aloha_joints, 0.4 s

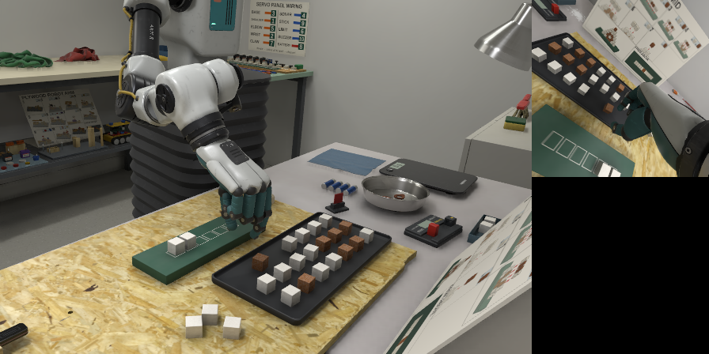R joints 37 24 78 34 -77 -19, 605 -377 84, 0 0 -100, 97 25 0, 13, tips 15 27 124, 15 67 126, 7 42 72, -10 41 65, -22 39 59. Torso joints 297. Base. Camera 1059 -803 399, -65 67 -35, 70 71 6
[0.639, 0.423, 1.368, 0.588, -1.337, -0.323, 0.14, 0.015, 0.027, 0.124, 0.015, 0.067, 0.126, 0.007, 0.042, 0.072, -0.010, 0.041, 0.065, -0.022, 0.039, 0.059, 0.297, 0.000, 0.000, 0.000]

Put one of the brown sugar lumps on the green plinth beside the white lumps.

[0.712, 0.350, 1.205, 0.543, -1.258, -0.407, 0.14, 0.015, 0.027, 0.124, 0.015, 0.067, 0.126, 0.007, 0.043, 0.074, -0.010, 0.041, 0.066, -0.021, 0.039, 0.058, 0.297, 0.000, 0.000, 0.000]
